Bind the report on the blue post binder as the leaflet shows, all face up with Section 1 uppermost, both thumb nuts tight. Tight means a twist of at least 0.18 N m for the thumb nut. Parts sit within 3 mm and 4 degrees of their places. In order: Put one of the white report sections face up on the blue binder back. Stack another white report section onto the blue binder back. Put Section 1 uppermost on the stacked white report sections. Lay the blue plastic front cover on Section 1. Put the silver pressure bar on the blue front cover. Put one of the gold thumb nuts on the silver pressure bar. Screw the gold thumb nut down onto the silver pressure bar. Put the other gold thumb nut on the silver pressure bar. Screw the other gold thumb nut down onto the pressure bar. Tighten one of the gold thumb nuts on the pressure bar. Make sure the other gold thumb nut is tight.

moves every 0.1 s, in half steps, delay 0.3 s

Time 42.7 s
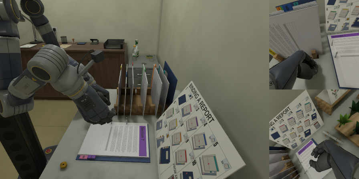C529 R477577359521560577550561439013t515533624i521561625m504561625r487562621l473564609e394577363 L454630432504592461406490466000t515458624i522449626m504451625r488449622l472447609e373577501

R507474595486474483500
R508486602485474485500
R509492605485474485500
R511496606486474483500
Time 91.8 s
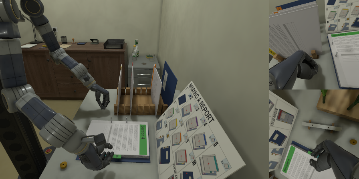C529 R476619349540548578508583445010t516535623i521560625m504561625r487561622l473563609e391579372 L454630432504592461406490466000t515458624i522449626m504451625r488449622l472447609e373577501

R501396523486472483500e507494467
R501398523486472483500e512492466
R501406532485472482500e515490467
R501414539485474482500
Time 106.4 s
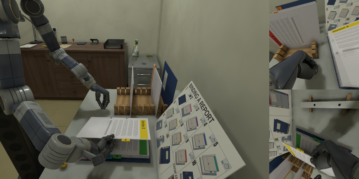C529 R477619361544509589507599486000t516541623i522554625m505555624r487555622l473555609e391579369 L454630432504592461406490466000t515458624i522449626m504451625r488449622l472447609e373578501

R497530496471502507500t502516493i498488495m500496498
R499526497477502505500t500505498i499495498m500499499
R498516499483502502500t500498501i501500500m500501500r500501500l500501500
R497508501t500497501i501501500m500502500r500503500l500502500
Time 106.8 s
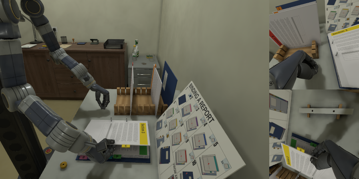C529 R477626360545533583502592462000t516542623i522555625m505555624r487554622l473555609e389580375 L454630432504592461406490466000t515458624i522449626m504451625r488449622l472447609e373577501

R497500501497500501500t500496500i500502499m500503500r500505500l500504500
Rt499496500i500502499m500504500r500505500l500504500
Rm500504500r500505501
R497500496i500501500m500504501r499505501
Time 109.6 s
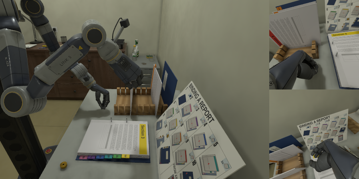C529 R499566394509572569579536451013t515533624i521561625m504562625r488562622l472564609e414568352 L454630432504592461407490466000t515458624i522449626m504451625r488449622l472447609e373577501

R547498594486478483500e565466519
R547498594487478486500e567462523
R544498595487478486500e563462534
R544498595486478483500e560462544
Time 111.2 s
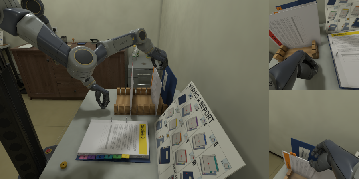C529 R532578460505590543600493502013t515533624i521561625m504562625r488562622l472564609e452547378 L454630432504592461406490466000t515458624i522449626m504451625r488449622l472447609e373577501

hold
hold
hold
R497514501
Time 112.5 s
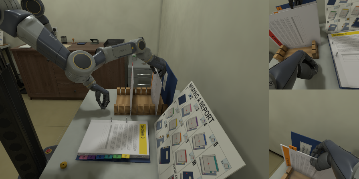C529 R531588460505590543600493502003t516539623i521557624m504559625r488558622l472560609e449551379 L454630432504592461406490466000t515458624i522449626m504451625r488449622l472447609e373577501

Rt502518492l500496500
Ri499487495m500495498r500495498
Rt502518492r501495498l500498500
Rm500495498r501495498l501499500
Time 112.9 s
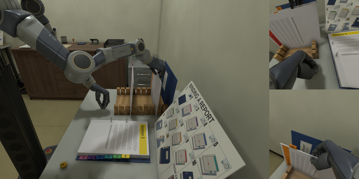C529 R531590460505590543600493502000t516542622i521556625m504556624r487555622l472556609e449551379 L454630432504592461406490466000t515458624i522449626m504451625r488449622l472447609e373578501

R498500499
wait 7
R498496499
R500478500499498502500l499499500
R502456501499494502500
R504432502501488503500t502519491i500486494m500495498l500499500
R503418499499482506500
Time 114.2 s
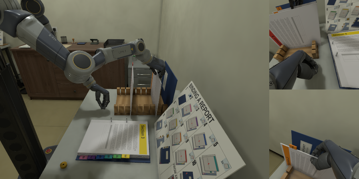C529 R531590460505590543600493502000t516542622i520555625m504555624r488554622l473555609e449551379 L454630432504592461406490466000t515458624i522449626m504451625r488449622l472447609e373578501

R503412490499480506500
R500418479499482506500
R491440450500488504500e507476463
R481464419501494503500e490500440
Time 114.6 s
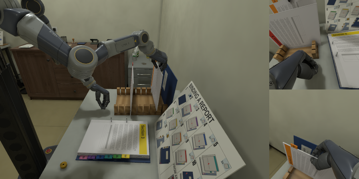C529 R532577460499591542599496511000t516542622i520555625m504554624r488552622l472554609e453545378 L454630432504592461406490466000t515458624i522449626m504451625r488449622l472447609e373578501

R475480400e476516432
R473486399499498502500e467520434
R472488401e466518438
R474488402e462516440
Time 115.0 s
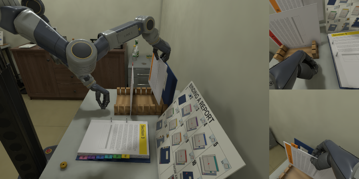C529 R530564449492591541598499521000t516542622i520555625m504554624r488552621l472554609e454541369 L454630432504592461406490466000t515458624i522449626m504451625r488449622l472447609e373577501

R474488402e459516446
R474488402e459514450
R472488401e460510453
R472488401e458508456
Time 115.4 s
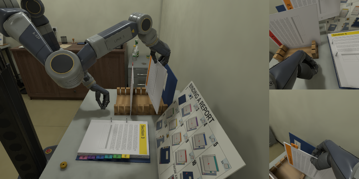C529 R524561424491591541598500521000t516542622i520555625m504554624r488552621l473554609e444546352 L454630432504592461406490466000t515458624i522449626m504451625r488449622l472447609e373578501

R469488403501504503500e458508461
R464488407502510505500e458508464
R456490414503516511500e458508468
R450492425503522515500e457510474
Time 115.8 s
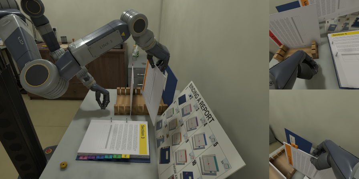C529 R519559404491591541598500521000t516542622i520555625m504554624r488552621l472554609e436548344 L454630432504592461406490466000t515458624i522449626m504451625r488449622l472447609e373577501

R449494443504528518500e462510482
R451496457504530518500e467508485
R452498467504530518500t501519492i500485494m500496499r500499499l500499500
R455500471506530519500
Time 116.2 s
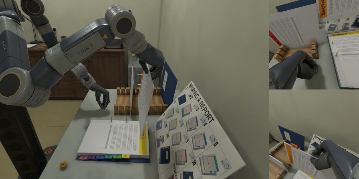C529 R510557385490589544599506509000t516542622i520555625m504554624r488552621l472554609e426551337 L454630432504592461406490466000t515458624i522449626m504451625r488449622l472447609e373578501

R456500472508530518500
R458502473508530518500t501521491i500485494m501495498l500499500
R462506474510528519500
R465508476511528517500
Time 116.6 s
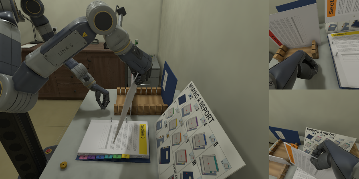C529 R499557376490585552596522484000t516541623i520555625m504554624r488553621l472553609e416554335 L454630432504592461407490466000t515458624i522449626m504451625r488449622l472447609e373578501

R469510478512528516500
R471512482514528517500e476512503
R475514484516526516500
R476518485517526514500
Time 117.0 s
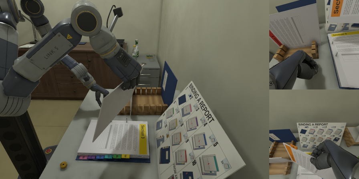C529 R492558371491580560588534467000t516541623i520554625m504554625r488553621l472552609e412557335 L454630432504592461406490466000t515458624i522449626m504451625r488449622l472447609e373578501

R478520486519526515500
R481520489519526515500r500499500l500499500
R482520490520526513500
R481522489520526513500
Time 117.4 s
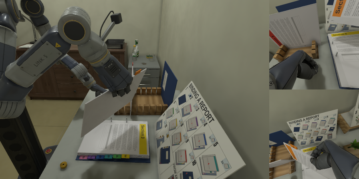C529 R486562367496571570575549455000t516541623i520554625m504554625r488553621l472552609e406561338 L454630432504592461406490466000t515458624i522449626m504451625r488449622l472447609e373577501

R481524489520526513500
R482524490520526513500
R484526491521524511500
R484530491523522512500
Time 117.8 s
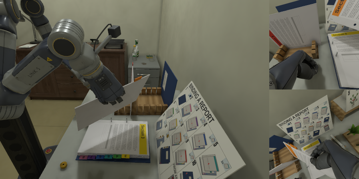C529 R483567365505559581559563450000t515541623i520554625m504554625r487554622l472551609e401566343 L454630432504592461406490466000t515458624i522449626m504451625r488449622l472447609e373577501

R483534493525522513500t502523489i500487494r500498499l500499500e476518528
R485538494526522512500e477518530
R487542495526520512500e481518535
R487546495526520512500i498489495e484516534
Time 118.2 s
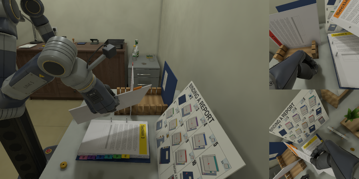C529 R480573363516546587543577452000t515540624i520554625m504554625r487554622l472551609e397571349 L454630432504592461406490466000t515458624i522449626m504451625r488449622l472447609e373577501

R489550496528518511500
R490554497529516509500
R492558498530516507500e499514540
R493560501532514508500
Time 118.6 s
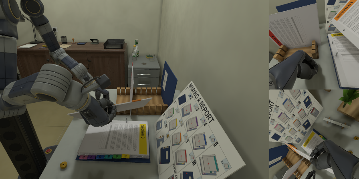C529 R478582361527530591528589463000t516540624i522553625m504554625r487554622l472551609e392575357 L454630432504592461406490466000t515458624i522449626m504451625r488449622l472447609e373577501

R494560503532512508500
R495558502529510505500
R495546502521508503500
R497530501514504503500
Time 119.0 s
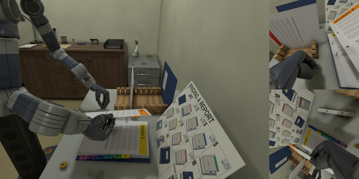C529 R477595361537510592518597483000t516540623i521554625m504554625r487554622l472550609e391578365 L454630432504592461406490466000t515458624i522449626m504451625r488449622l472447609e373578501

R497514501508502502500
hold
hold
hold
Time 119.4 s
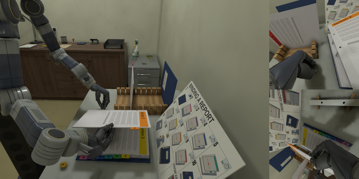C529 R477605361542495590515599499000t515540623i521554625m504554625r487554622l472550609e391578366 L454630432504592461406490466000t515458624i522449626m504451625r488449622l472447609e373578501

R497510501500502500500
R498524499
R500526500500502500500
R500522500498504499500
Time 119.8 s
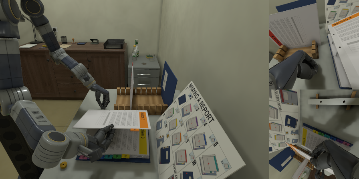C529 R477605360543494590514599499000t516540623i521554625m504554625r487554622l472550609e391578366 L454630432504592461406490466000t515458624i522449626m504451625r488449622l472447609e373578501

R497514501
hold
hold
Rt503524489i499488495m500494497l500501500
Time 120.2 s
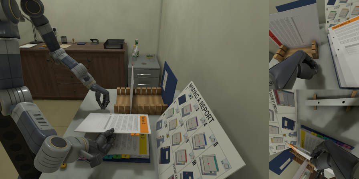C529 R477611360545495589514599498000t515540623i521554625m504554625r487554622l472550609e391578367 L454630432504592461407490466000t515458624i522449626m504451625r488449622l472447609e373578501

hold
R497504501
R496512503500500500500
R498516504497500501500
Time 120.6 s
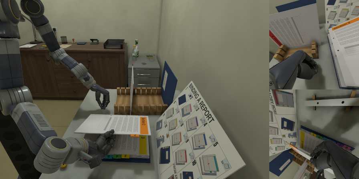C529 R477612360545495589514599498000t516540623i521554625m504554625r487554622l472551609e391578367 L454630432504592461406490466000t515458624i522449626m504451625r488449622l472447609e373578501

R498514504
R498508504
R496502503500500500500
R497498501
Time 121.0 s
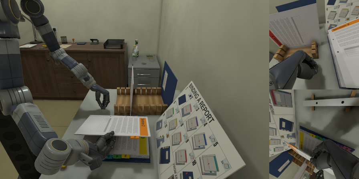C529 R477615360545497589514599496000t516540623i521554625m504554624r487554622l472551609e391578367 L454630432504592461406490466000t515458624i522449626m504451625r488449622l472447609e373578501

hold
R497498501497500501500
R498502499492500502500
R498506499486500504500
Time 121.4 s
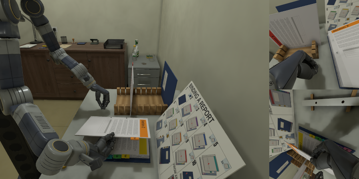C529 R477616361545497589514599496000t516540624i521554625m504554624r487554622l472551609e391578367 L454630432504592461407490466000t515458624i522449626m504451625r488449622l472447609e373578501

R497512501478502506500
R497516501470502509500e499506531
R497518501467502510500
R498522499467504510500
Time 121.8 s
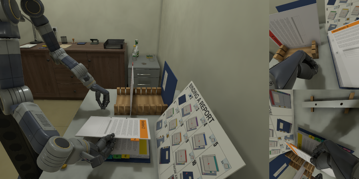C529 R477618360545506589511599488000t516541623i521554625m504554624r487554622l472551609e390579370 L454630432504592461406490466000t515458624i522449626m504451625r488449622l472447609e373578501

R497528496470504509500
R497530496472502510500t502517493i499489496m500496498r500499500l501499500
R499524497477502508500t500505498i500496498m500498499l500499500
R498518499484502505500t500499500i500500499m500501500r500501500l500500499
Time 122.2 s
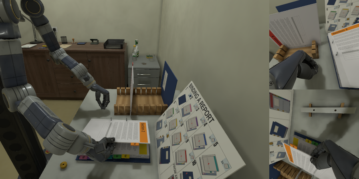C529 R477623360546528584504594467000t516542623i521555625m504554625r487553622l472552609e390580375 L454630432504592461407490466000t515458624i522449626m504451625r488449622l472447609e373578501

Rt500497500i500501499m500502500r500503500l500501499
Rt500496500i500502500m500504500r500504500l500502500
Rt500496500i500503500m500505500r500505500l500502500
Ri500503500m500505500r500505500l500503500
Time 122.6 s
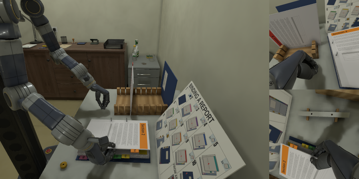C529 R477629359545544577499587451000t516541623i521557625m504555625r487553622l472553610e389580378 L454630432504592461406490466000t515458624i522449626m504451625r488449622l472447609e373578501

R497500496m500505501r500505500
R497496480m500505501r500505501
R498488462500498500500r499506501
R500468463497494496500i500499500m500499500r499502501
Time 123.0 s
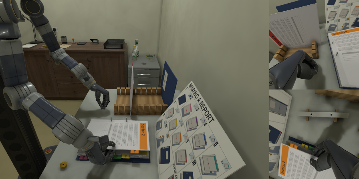C529 R477629359545545577498587450007t516537623i521560625m504557624r487556621l472556609e389580378 L454630432504592461406490466000t515458624i522449626m504451625r488449622l472447609e373578501

R498448478492488493500t500499500l501501500
R500428500488482489500t499498501m500499500r501500500l500506500
R503410515485478485500t499497501l500506500
R504400523485474485500i500501500l500504500
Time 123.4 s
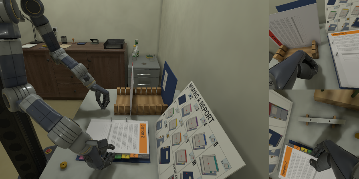C529 R477626352544546577500586449010t516536623i521561625m504562625r487562622l472558609e390580374 L454630432504592461406490466000t515458624i522449626m504451625r488449622l472447609e373578501

R504398523485472482500e503496479
R505398521485472482500t499499500
R504398523485472482500
R505402528485472482500
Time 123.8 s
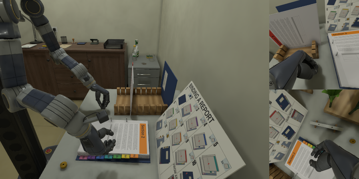C529 R477608354536550579517579442012t516534624i521561625m504561625r488562622l472564609e391579373 L454630432504592461406490466000t515458624i522449626m504451625r488449622l472447609e373578501

R506408535485472485500
R507420545485472485500
R508432552485472482500
R509442562485472482500e517490477
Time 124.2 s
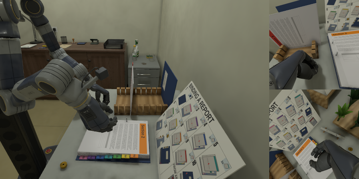C529 R479586359526557578540568438013t515533624i521561625m504561625r488562622l472564609e393578366 L454630432504592461406490466000t515458624i522449626m504451625r488449622l472447609e373578501

R512454575485472482500e518490480
R514468587485472482500
R516480595485474482500
R517488603486474483500
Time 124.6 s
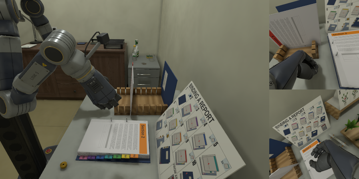C529 R481570371517564575560554441013t515533624i521561625m504561625r488562622l472564609e398575360 L454630432504592461406490466000t515458624i522449626m504451625r488449622l472447609e373577501

R516494604486474483500
R516498604484474484500e532492499
R517498607484474484500e543488496
R517496607486476483500e551484498
